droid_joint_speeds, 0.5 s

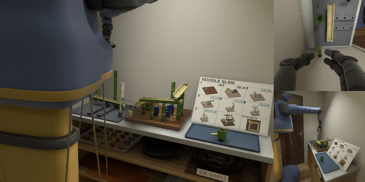R joints 100 3 -111 69 -67 20 -6, 892 145 1099, -1 13 -99, -96 28 5, 30, tips 0 -27 177, 15 25 178, -15 25 178. Torso joints 870. Base. Camera -751 -500 1341, 94 22 -24, 23 -97 3

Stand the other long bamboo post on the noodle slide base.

[-0.13, -0.17, -0.04, -0.24, 0.07, -0.01, -0.02, 0.81, 0.000, 0.000, 0.000, 0.000, 0.000, 0.000, 0.000, 0.000, 0.000, 0.000, 0.000, 0.000, 0.000]
